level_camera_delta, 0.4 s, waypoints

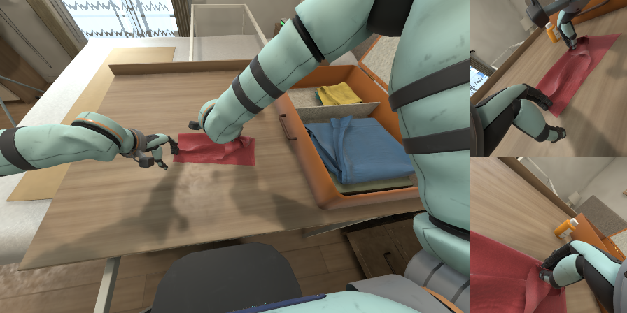R 6 406 340, -1 100 4, 44 -3 90, 0, tips 13 35 103, 18 46 104, 3 47 104. L -183 403 253, 11 99 -11, -27 -7 -96, 44, tips 12 -11 105, 18 -67 105, 4 -68 105. Base. Head -9 46. Camera 430, 2 84 55, 100 -3 0

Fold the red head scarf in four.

R502495498501494501500t501507498i500495498m500500500 L500500500500500500499t500500500i500500500m500500500 B500500500
